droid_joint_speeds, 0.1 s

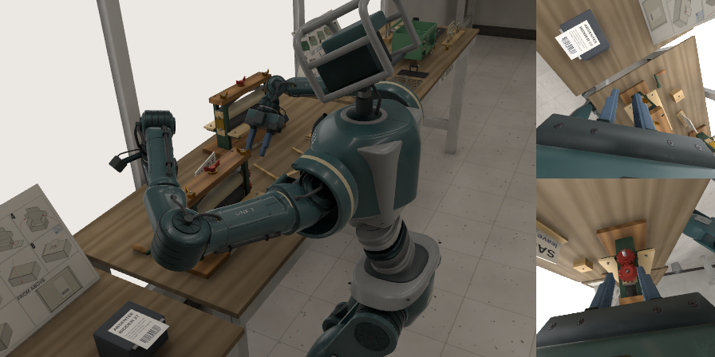R joints 71 62 -69 104 -66 70 124, 450 -182 184, 0 65 -76, -100 -2 -2, 40. L joints 130 73 -106 120 101 -94 -84, 394 317 306, 24 0 -97, 75 -64 18, 25. Torso joints 388. Base. Camera -400 1070 986, 47 -72 -51, -86 -51 -5

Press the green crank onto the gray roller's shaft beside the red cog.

[0.00, 0.12, 0.08, 0.00, 0.03, 0.13, -0.51, 0.64, 0.00, 0.03, 0.01, 0.01, 0.00, 0.00, -0.05, 0.77, 0.000, 0.000, 0.000, 0.00]
